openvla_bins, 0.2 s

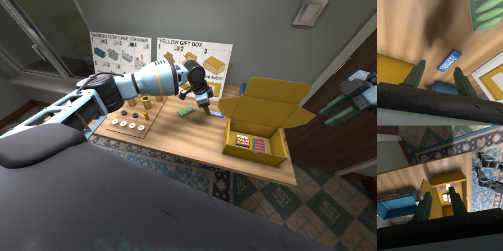R 436 -28 391, -15 58 80, -26 76 -60, 36. L 97 -86 624, 38 54 75, 3 -82 57, 60. Base. Camera 514, 0 -62 -78

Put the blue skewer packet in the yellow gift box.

128 128 128 128 128 128 84 140 117 143 131 144 153 139 128 128 128
